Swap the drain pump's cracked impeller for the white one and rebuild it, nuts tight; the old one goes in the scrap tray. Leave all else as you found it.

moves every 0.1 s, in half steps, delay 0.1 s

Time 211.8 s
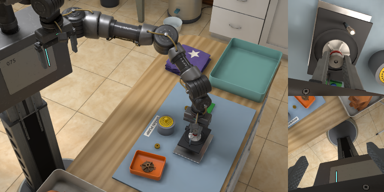C546 R427705489500600500427500431110e363639465 L554834513500600500422500563024e519734555

L500500500502624499500e499486490
L500500500500624500500e500498500
L500500500500624500500e502504501
L500500500500624500500
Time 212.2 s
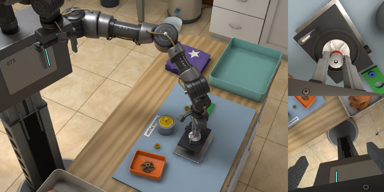C546 R427705489500600500427500431110e363639465 L554834513500600500489500599024e519732554

L500500500500624500500e499496498
L500500500500624500500e502504499
L500500500500626500500e502508501
L500500500500624500500
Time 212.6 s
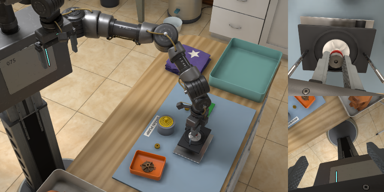C546 R427705489500600500427500431110e363639464 L554834513500600500571500571024e519732554

L500500500500624500500e501500498
L500500500500624500500e500500500
L500500500500624500500e502502499
L500500500500624500500
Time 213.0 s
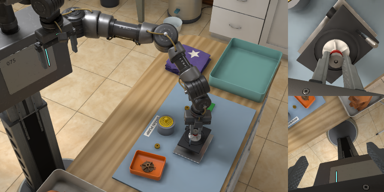C546 R427705489500600500427500431110e363639464 L554834513500600500599500490024e519732554

L500500500500624500500
L500500500500616500500
L500500500502576499500
L500500500502530499500
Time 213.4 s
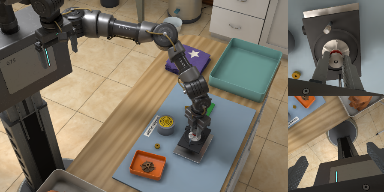C546 R427705489500600500427500431110e363638464 L554834513500600500557500418024e519730552

L500500500500506500500
hold
hold
L500500500500450500510
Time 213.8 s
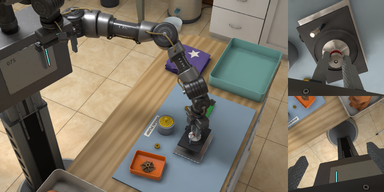C546 R427705489500600500427500431110e363638464 L554834513500600500545500411024e519729552

L500500500500400500509
L500500500500376500500
L500502500500376500500
L500500500500376500500
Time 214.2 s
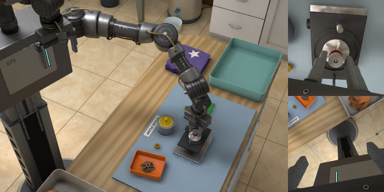C546 R427705489500600500427500431110e363638464 L554834513500600500586500448033e519732553

L498500501500378500500
L498500501500376500500
L500500500500376500500
L500500500500376500500
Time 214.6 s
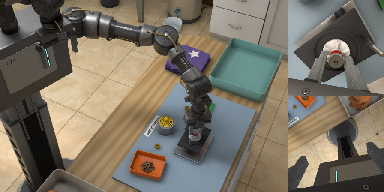C546 R427705489500600500427500431110e363638464 L554834513500600500594500534033e519737555

L500500500502376499500
L500500500502378499500
L499500498500378500500
L498500501499376498500e500508508
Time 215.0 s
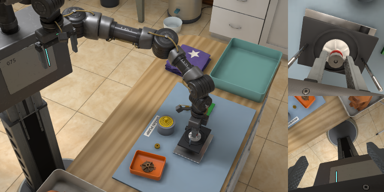C546 R427705489500600500427500431110e363638464 L554834513500600500533500594033e518741556

L500498500499376498500
L498498501500376500500e500502500
L498500501500376500500e501500496
L499500498500376500500
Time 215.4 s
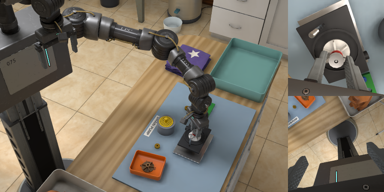C546 R427705489500600500427500431110e363639464 L554834514500600500448500585033e518743557

L499500498500376500500e499500498
L500500500500376500500e501494498
L500498500500376500500
L498500501500376500500e500498500
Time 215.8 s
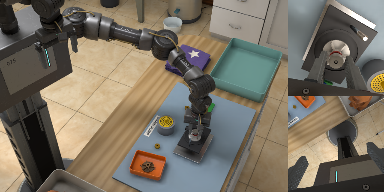C546 R427705489500600500427500431110e363639464 L554834513500600500401500513033e518743556

L498500501500376500500
L500498500500376500500
L500500500500376500500
L500500500500376500500
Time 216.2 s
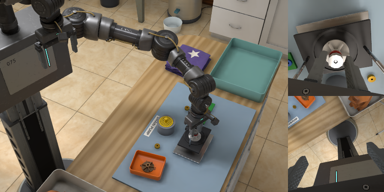C546 R427705489500600500427500431110e363639465 L554834513500600500427500431033e518744556

L500500500500392500485
L500500500500474500500
L498500501500564500500
L500498500500616500500e502480501
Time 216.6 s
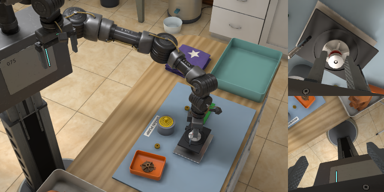C546 R427705489500600500427500431110e363639465 L554834513500600500481500402030e517747556

L500498500500624500500
L500498500500624500500e504468499
L500498500500624500493
L500498500500624500504
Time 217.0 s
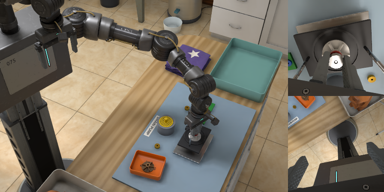C546 R427705489500600500427500431110e363639464 L554834513500600500414500449023e518743556

L500498500500624500500
L500498500500624500500e503474495
L500498500500624500500
L500498500500624500500
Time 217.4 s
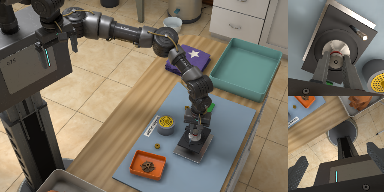C546 R427705489500600500427500431110e363639464 L554834513500600500406500535023e519738555

L500498500500624500500
L500498500500624500500
L500498500500624500500
L500498500500624500500e501492496
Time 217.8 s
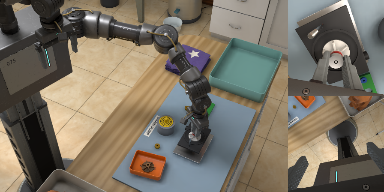C546 R427705489500600500427500431110e363639464 L554834513500600500469500595023e519734554

L500498500500622500500
L500498500500624500500e501504502
L500498500500624500500
L500498500500624500500e500500500
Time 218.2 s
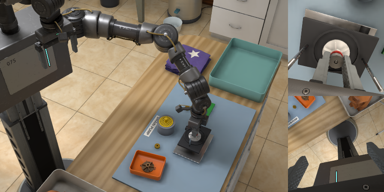C546 R427705489500600500427500431110e363639465 L554834513500600500554500584023e519733553

L500498500500624500500e499500502
L500498500500624500500e501502502
L500498500500624500500
L500500500500626500500e501494496
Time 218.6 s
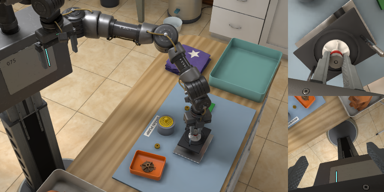C546 R427705489500600500427500431110e363639464 L554834513500600500599500511023e519733554

L500500500500624500500
L500500500500624500500
L500500500500616500500
L500498500500574500500
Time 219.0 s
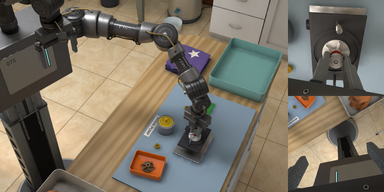C546 R427705489500600500427500431110e363639464 L554835513500600500571500429023e519730552

L500498500500530500500
hold
hold
hold
